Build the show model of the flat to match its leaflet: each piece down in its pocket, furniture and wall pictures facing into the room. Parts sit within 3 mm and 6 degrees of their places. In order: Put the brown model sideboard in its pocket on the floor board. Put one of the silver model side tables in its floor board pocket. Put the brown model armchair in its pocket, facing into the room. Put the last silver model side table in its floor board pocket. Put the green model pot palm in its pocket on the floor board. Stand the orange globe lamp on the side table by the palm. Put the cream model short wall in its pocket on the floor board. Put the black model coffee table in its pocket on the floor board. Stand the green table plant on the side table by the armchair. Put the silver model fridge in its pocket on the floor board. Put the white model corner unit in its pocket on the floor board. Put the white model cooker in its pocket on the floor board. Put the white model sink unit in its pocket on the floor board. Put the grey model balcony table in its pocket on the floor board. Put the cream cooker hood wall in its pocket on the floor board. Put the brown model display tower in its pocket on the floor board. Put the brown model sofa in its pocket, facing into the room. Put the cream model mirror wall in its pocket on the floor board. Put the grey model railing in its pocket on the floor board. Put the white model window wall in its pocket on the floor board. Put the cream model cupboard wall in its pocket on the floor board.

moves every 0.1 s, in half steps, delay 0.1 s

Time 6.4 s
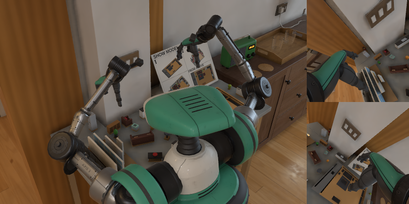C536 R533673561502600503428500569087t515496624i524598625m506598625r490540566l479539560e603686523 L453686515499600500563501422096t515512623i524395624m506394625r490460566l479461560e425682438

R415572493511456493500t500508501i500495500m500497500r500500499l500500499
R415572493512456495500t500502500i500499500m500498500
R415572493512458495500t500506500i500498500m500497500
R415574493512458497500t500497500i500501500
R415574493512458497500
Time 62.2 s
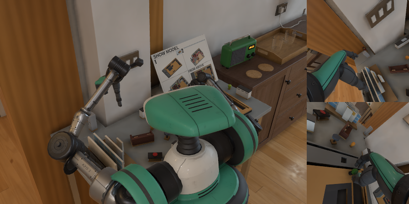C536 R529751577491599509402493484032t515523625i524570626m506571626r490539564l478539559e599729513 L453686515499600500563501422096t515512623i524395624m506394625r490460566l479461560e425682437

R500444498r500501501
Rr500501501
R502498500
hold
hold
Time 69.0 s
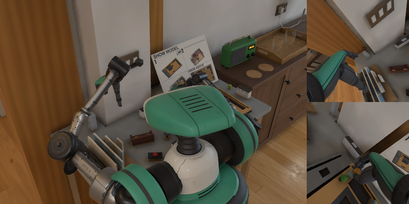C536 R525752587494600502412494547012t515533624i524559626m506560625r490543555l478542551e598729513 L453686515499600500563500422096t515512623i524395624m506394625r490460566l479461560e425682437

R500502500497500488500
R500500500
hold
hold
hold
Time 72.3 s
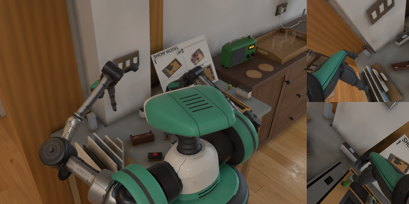C536 R519741580499600501421498562020t515529625i524565625m507565625r490540566l479539559e598726515 L447689511499600500558501418096t515512623i524395624m506394625r490460566l479461560e419682428

R423496420500562500500t500501500i500499500m500499500r499500500l501500500 L420540439500524498500e457542399
R423496420500564500500t500505499i500497500m500497499r500500499l500500499 L420542439500524500500e467540396
R423494420500564500500t501508497i500496499m499496498r500500497l501500498 L420542439500524500500e475540396
R423494418498562498500t500498500i500499500m500500501r500500501l500500501 L420540437500524500500e485540399
R421496421498558498500m500502501e379510513 L423540441500524498500
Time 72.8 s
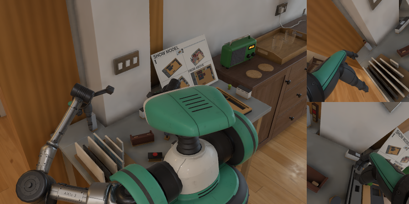C536 R500740559498600502464497593010t515536623i524562625m506561624r490540565l479539558e582733517 L427700495499600501539501408096t515512623i524394624m506394625r490460566l479461560e408692402

R432492434500548500500t499493502i500502501r500500502e426444545 L438532451500518498500
R451496450500538498500e472388571 L453526464500514500500
R471496466498532498500e486364569 L465516471500512500500
R473500468496530500500e472376549 L466518473500510500500
R460500455496536500500e443374533 L457524466500512500500
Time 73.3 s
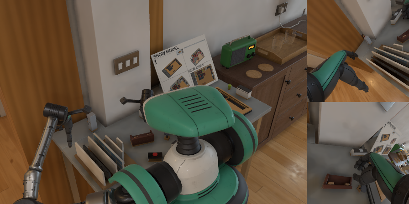C536 R485739543499600503503497600017t515531624i524562625m506563625r490540566l479539560e565717528 L412708483499600501524501403096t515512623i524394624m506394625r490460566l479461560e408697384

R447496442496546500500e411368516 L444528457500516500500
R436494435498552498500e389376494 L438530453500518500500
R432494430498558498500e373394469 L442530455500518500500
R429492426498560500500e369418449 L455524464500514500500
R431492428500558502500e380440438 L476514480
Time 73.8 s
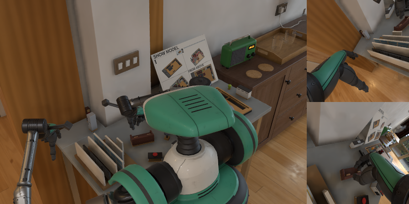C536 R471739529500600501542499591017t515531624i524562625m506563625r490540566l479539560e542687529 L399715473499600501510501401096t515512623i524394624m506394625r490460566l479461560e410697371

R438494433500552502500e402458436
R449496446498542500500e423476443
R464496461498530500500e448486456 L502498500
R482498479e476494478
hold
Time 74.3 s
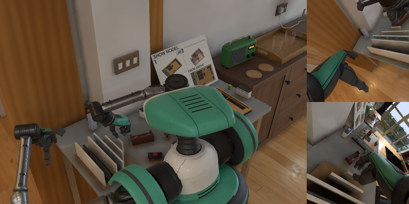C536 R457738514500600501576499565017t515531624i524562625m506563625r490540566l479539560e519677514 L396717470499600500507500400096t515512623i524394624m506394625r490460566l479461560e411697369

hold
hold
hold
R502520500e502498500
R506540501e498498498
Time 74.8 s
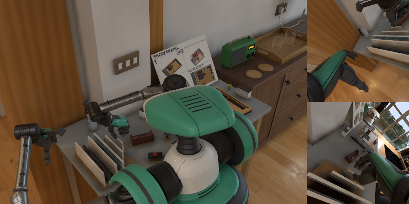C536 R457738513500600501577499564017t515531624i524562625m506563625r490540566l479539560e518677513 L396717470499600500507500400096t515512623i524394624m506394625r490460566l479461560e411697368

R504546500e495494494
R502536500e493492493
R500520500e497492494
L500498500
hold
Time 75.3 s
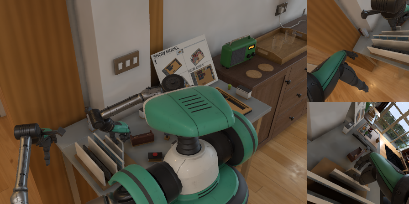C536 R457747513500600501577499564017t515531624i524562625m506563625r490540566l479539560e517676512 L396717470499600500507500400096t515512623i524394624m506394625r490460566l479461560e411697369

hold
Rt500502500i500497500m500497500
Rt500504500i500495500m500495500
Ri500495500m500495500
Rt500504500i500495500m500495500
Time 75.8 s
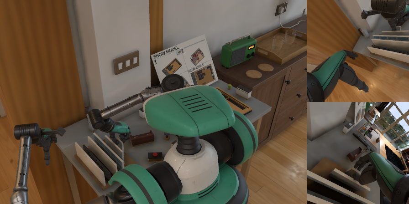C536 R457747513500600501577499564013t515532624i524560625m506561625r490540566l479539560e517676512 L396717470499600500507500400096t515512623i524394624m506394625r490460566l479461560e411697369

Rt500503500i500495500m500495500
Rt500503500i500495500m500495500
Rt500499500i500499500m500499500
Rt501506498i499498498m500498498r500500499l500500499
Rt501512496i499496498m499496497r500500497l501500497
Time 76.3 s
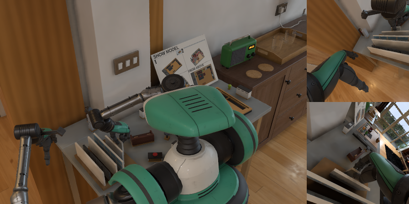C536 R457746513500600501577499564005t515534625i524555626m507555626r490540566l479539560e517675512 L396716470499600500507500400096t515512623i524394624m506394625r490460566l479461560e411697369

Rt501516495i499494498m499494497
Rt501514496i499493498r500500497l501501497
Rr500500497l501500497
Rr500500497
Ri498493497r500500497l500500498
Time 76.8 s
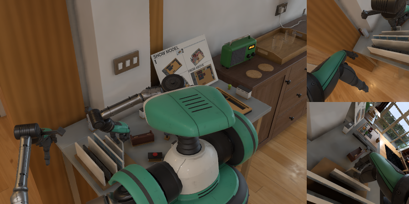C536 R457747513500600501577499564003t515537624i524555626m506555625r490540562l479540556e517675512 L396717470499600500507500400096t515512623i524394624m506394625r490460566l479461560e411697369

hold
R500496500r500501497l500500498
R502474500e506482499
R506448503l500501498e510456495
R517422515500500498500e522438498
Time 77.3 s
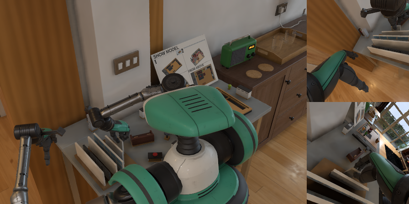C536 R457743513500600501577499564003t515537624i524555625m506555625r491540558l479539553e517674512 L396717470499600500507500400096t515512623i524394624m506394625r490460566l479461560e411697369

R531410529r499501499e534424497
R548418546502500496500e549432508
R564436561501502494500l500501499
R575460572501502492500r500501499
R577478578503500490500e564466519
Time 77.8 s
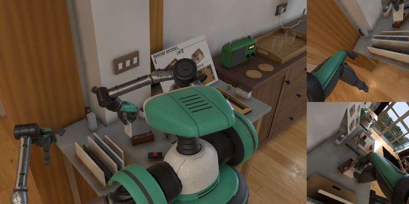C536 R471724526504600502577496564003t515537624i524555625m506555625r490541557l478541551e531658516 L396716470499600501507501400096t515512623i524394624m506394625r490460566l479461560e411697369

R579488579503500490500e561466513
R579490577503500492500e562478517
R581494577503502492500e566492522
R581496579503502492500e562498521
R581498579503500490500e560502519
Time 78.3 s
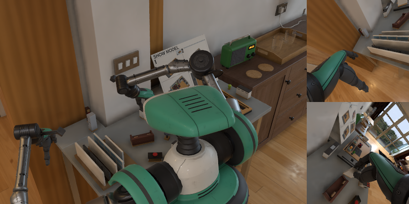C536 R491722547511599504577489563003t515537624i524555625m506555625r490542556l478542551e547653520 L396716470499600501507501400096t515512623i524394624m506394625r490460566l479461560e411697369

R581500579503500490500e558502515
R581502577503500492500e558510517
R581504577503502492500
R581508579503502492500
R579510579503500492500
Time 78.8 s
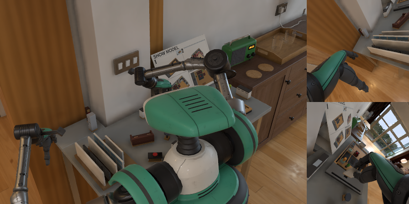C536 R510723565518598506576482563003t515537624i524555625m506555625r490542556l478542551e559655524 L396716470499600501507501400096t515512623i524394624m506394625r490460566l479461560e411697369

R579512577503500492500
R579512577503500492500
R581514577503500492500e543532512
R581518577503500492500e547544514
R581520579505500492500e541550514
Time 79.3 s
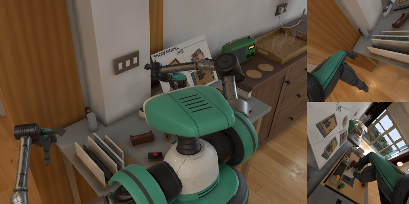C536 R531726586525596507574476563003t515537624i524555625m506555625r490542556l478542551e571660527 L396717470499600501507501400096t515512623i524394624m506394625r490460566l479461560e411697369

R579522579505500492500e535552513
R577524578503500492500e531554511
R577524576503502492500e525548510
R572528568505502494500e515542507 Le500504502
R559530559505500494500e506534505
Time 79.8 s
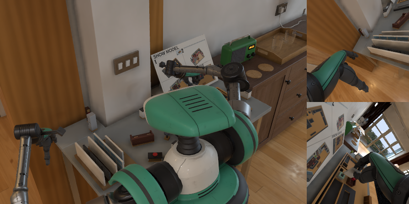C536 R551732605533594509573469561003t515537624i524555625m506555625r490542556l478542551e580673530 L396717470499600500507501400096t515512623i524394624m506394625r490460566l479461560e411697368

R544528544e502528504 Le500496498
R529530530e501532506
R513516515
R504508504502500498500
hold
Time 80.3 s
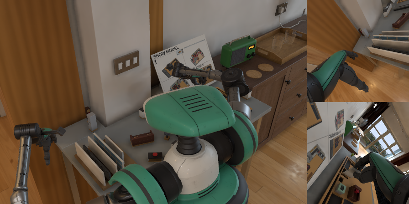C536 R560738614535593511571466561003t515537624i524555625m506555625r490542556l478542551e581681531 L396716470499600500507500400096t515512623i524394624m506394625r490460566l479461560e411697369

hold
R498504500503504492500
R498512500505506484500
R496522500503506484500
R496526500501504490500
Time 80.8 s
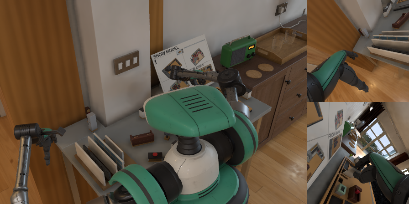C536 R560740614543590512570459558003t515537624i524555625m506555625r490542556l478542551e577682532 L396716470499600500507500400096t515512623i524394624m506394625r490460566l479461560e411697368

R498522500
R500514500
R498504500
R494502499
R490502501
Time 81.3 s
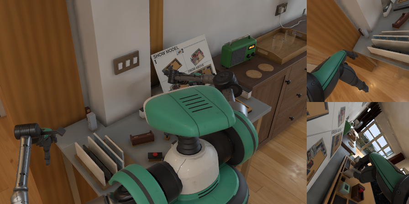C536 R559743614545588512570457557003t515537624i524555625m506555625r490542556l478542551e573684533 L396716470499600500507500400096t515512623i524394624m506394625r490460566l479461560e411697369

R492502505496502504500
R505496510491502515500
R519492514486504525500
R530492517483506532500
R532494517483506534500
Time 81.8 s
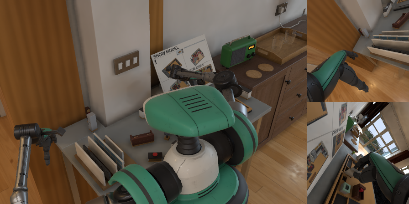C536 R560743616535594504576469558003t515536624i524555625m506555625r490542556l478542551e574684533 L396717470499600500507500400096t515512623i524394624m506394625r490460566l479461560e411697369

R531496513489504535500
R533498507495502535500
R530502497505502530500
R523506490510502523500e565490482
R513506489509500513500e547492486
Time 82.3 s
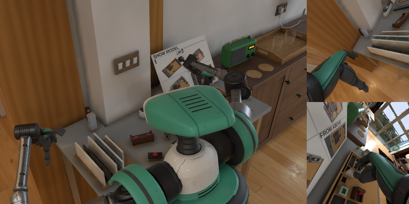C536 R567744618508600498582495557003t515536624i524555625m506555625r490542556l478542551e583684531 L396717470499600500507500400096t515512623i524394624m506394625r490460566l479461560e411697368

R505504494
hold
R500502500
hold
hold
R502502500t501507498i499497499m500497499
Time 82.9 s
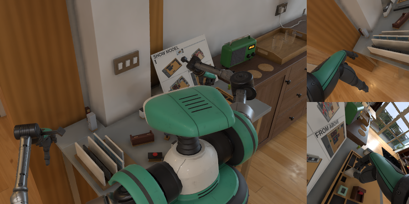C536 R568744617504600501582496557003t515536624i524554625m506555625r490542556l478542551e590683529 L396716470499600500507501400096t515512623i524394624m506394625r490460566l479461560e411697369

R500504500t500501500i500500501m500499500
Rt500499500i500501500m500501500
R500502500t500498500i500501500m500502500
Rt500498499i500502499m500503499
R500494500t500498500i500503500m500503500
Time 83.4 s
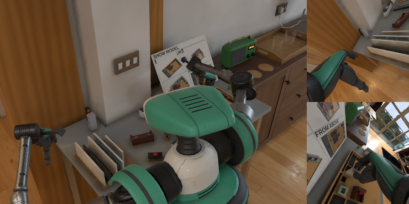C536 R568745617504600501582496557007t514534625i524556626m506556625r490542556l478542551e590683529 L396717470499600500507500400096t515512623i524394624m506394625r490460566l479461560e411697369

R500482500t500494500i500507500m500507500r500499504l500500502
R500466500t501496500i500507500l500499503
R500454500r500499507l501498506
R500450498
R500464498r500500504l500500503
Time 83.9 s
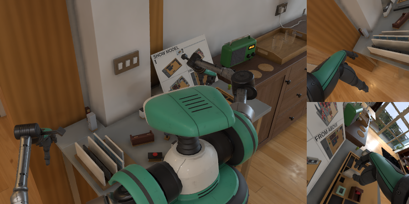C536 R568739617504600501582496557019t515529624i524563625m506564625r490541561l478540554e590682529 L396716470499600500507500400096t515512623i524394624m506394625r490460566l479461560e411697369

Rr500500502l500500502
Rr500500502l500500502
Rl501499502
R500500498500498500500t500497500i500503500m500504500
R491502487500484500500t500491500i500509500m500509500
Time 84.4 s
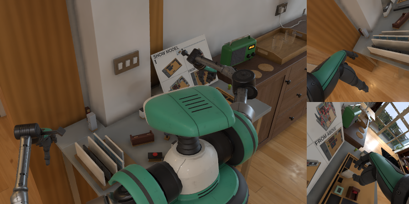C536 R568734617504600501582496557020t515529624i524564625m506564625r490541565l479539559e590681529 L396717470499600500507500400096t515512623i524394624m506394625r490460566l479461560e411697369

R481504470500468500500t500486500i500514500m500514500
R472506452500452500500t500487500i500512500m500512500
R465508443500440500500
R460510437500434502500i500503500
R460510435498432502500
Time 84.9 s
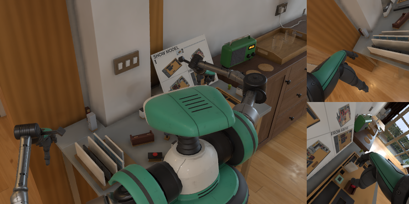C536 R562736608504600502561496579049t515515624i524579625m506579625r490541566l479539559e603683523 L396716470499600500507500400096t515512623i524394624m506394625r490460566l479461560e411697369

R460510435498430500500
R458510435498430500500
R458512435498430500500
R460512435498432502500
R460510437498432502500
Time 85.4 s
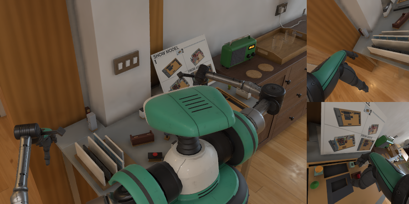C536 R551739591503600503504497600051t515513624i524580625m506580625r490541566l479539559e618689512 L396717470499600500507500400096t515512623i524394624m506394625r490460566l479461560e411697369

R460510437498430502500
R458510437498430500500e521520470
R460512435498430500500
R458512435498430500500
R458510437498432502500
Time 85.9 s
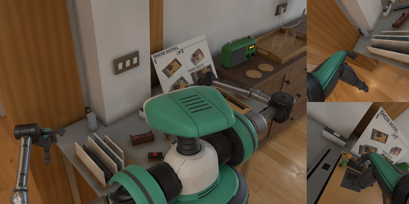C536 R541741575501600503446498584051t515513624i524580625m506580625r490541566l479539559e624694504 L396717470499600500507500400096t515512623i524394624m506394625r490460566l479461560e411697369

R458510437498432502500
R460512437496430500500
R460512437496430500500
R458510437498430500500
R458510437498430500500
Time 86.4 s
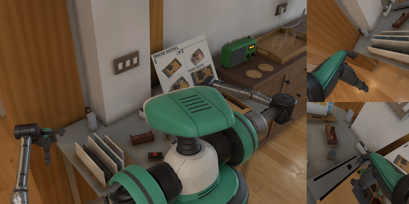C536 R531744558500600502408499539051t515513624i524580625m506580625r490541566l479539559e625694504 L396716470499600500507500400096t515512623i524394624m506394625r490460566l479461560e411697369

R458512437498432500500
R458512437498432500500
R458512435498430500500
R458510435498430498500e454476546
R458510437498432498500e448470549
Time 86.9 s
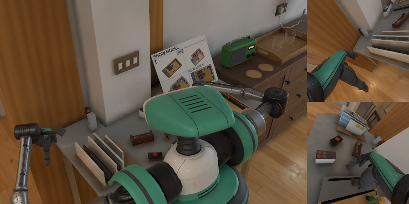C536 R520747542499600502402499480051t515513624i524580625m506580625r490541566l479539559e618691512 L396716470499600500507500400096t515512623i524394624m506394625r490460566l479461560e411697369

R458510437498432500500e440468549
R458512437498432500500e432472548
R458510437498432500500
R458508437500432500500
R458510435500432500500
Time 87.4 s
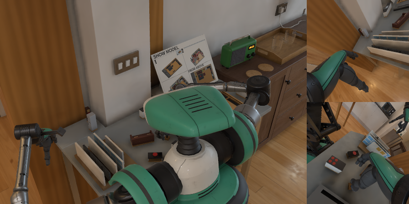C536 R510750526499600501431500427051t515513624i524580625m506580625r490541566l479539559e603684523 L396717470499600500507500400096t515512623i524394624m506394625r490460566l479461560e411697369

R458510435500432500500
R461508439500434500500e406486528
R465508443500440498500e410488522
R470506452500450500500e425494515
R479508464498462500500e441502509
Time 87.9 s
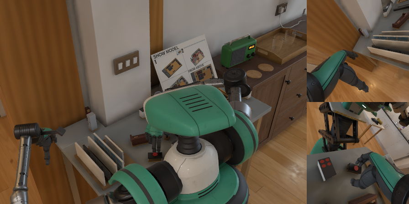C536 R500752510500600501483501401051t515513624i524580625m506580625r490541566l479539559e580680531 L396716470499600501507501400096t515512623i524394624m506394625r490460566l479461560e411696368

R486500481500480500500
hold
R502500498500500500500
hold
R500502500t500504500i500497500m500497500
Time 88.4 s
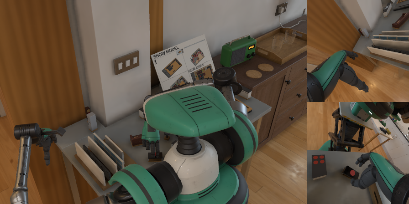C536 R497753505500600501501501400051t515513624i524580625m506580625r490541566l479539559e572680532 L396716470499600500507500400096t515512623i524394624m506394625r490460566l479461560e411697368

R500520500t500506500i500495500m500495500
R500538502i500495500
R500544502t500504500i500495500m500495500
R500536500t500503500i500495500m500495500
R500520500t500503500i500495500m500495500
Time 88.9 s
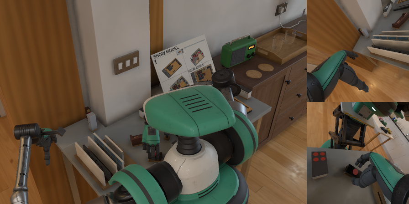C536 R497759505500600500501500400040t515519624i524574625m506575625r490541566l479539559e571683533 L396717470499600500507500400096t515512623i524394624m506394625r490460566l479461560e411697368

Rt500503500i500495500m500495500
R500500500t500504500i500495500m500495500
Ri500495500m500495500
Rt500499500i500499500m501500500
Rt500505499i500498499m500498499
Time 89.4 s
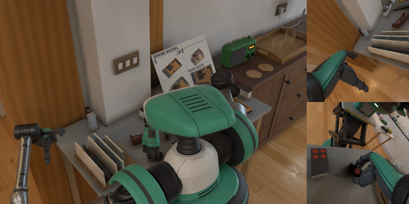C536 R497762505500600500501500400030t515522624i524567626m506567626r490541566l479539559e570684533 L396716470499600500507501400096t515512623i524394624m506394625r490460566l479461560e411697368

Rt501511498i499496499m500496498r500500497l500500498
Rt501515497i499494499m499494498
R502496500500502500500i499494498r500500497l501500497
R502474502500504500500t501514497i499492498m500493498r500500497l501501497
R505450508500508500500e522476496
R516428525502522500500m500493498r500500497l500500498e549470492
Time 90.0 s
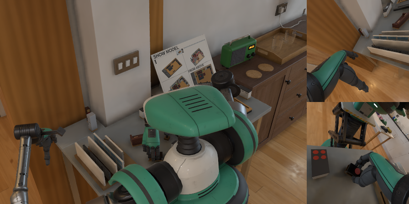C536 R497759505500600500499500400028t515524624i523567625m506567625r490540562l479540556e573682533 L396717470499600500507500400096t515512623i524394624m506394625r490460566l479461560e411697368

R530424542502538498500r500500497l500500498e575476485
R541438557502554498500e592486478
R546456566502562498500r500501497l500501498
R548476568502564496500
R548482568502564496500
